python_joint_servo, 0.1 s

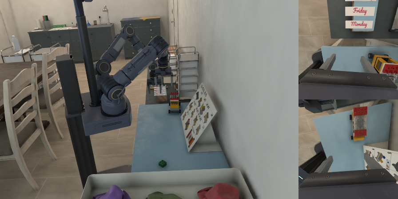R joints -13 58 34 83 -49 69 -1, 463 61 252, 0 0 -100, 91 -42 0, 100. L joints 14 47 3 102 -41 33 89, 463 269 112, 0 0 -100, 91 -41 0, 80. Torso joints 588. Base. Camera -108 -1428 883, 26 87 -42, 94 -32 -7
right.servo_j([-0.230, 1.007, 0.596, 1.457, -0.850, 1.196, -0.010])
right.gripper.move(0.100)
left.servo_j([0.243, 0.820, 0.045, 1.780, -0.723, 0.583, 1.550])
left.gripper.move(0.080)
torso.move(0.588)
base.move(0.000, 0.000, 0.000)

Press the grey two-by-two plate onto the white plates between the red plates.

finish()
